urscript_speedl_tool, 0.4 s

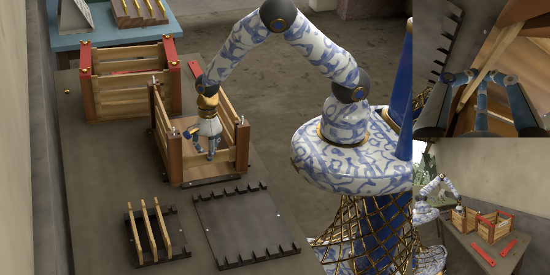R 6 1083 1374, 1 100 -7, -27 7 96, 5, tips 0 -14 146, 6 6 143, -6 6 144. Base. Camera 1953, 0 59 80, 100 0 0

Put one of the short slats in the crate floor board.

speedl(in_tool([-0.001, 0.005, 0.076, 0.00, 0.00, 0.00]), a=5)
rq_move(255)
set_thumb([0.000, 0.000, 0.000])
set_index([0.000, 0.000, 0.000])
set_middle([0.000, 0.000, 0.000])
set_base([0.000, 0.000, 0.000])
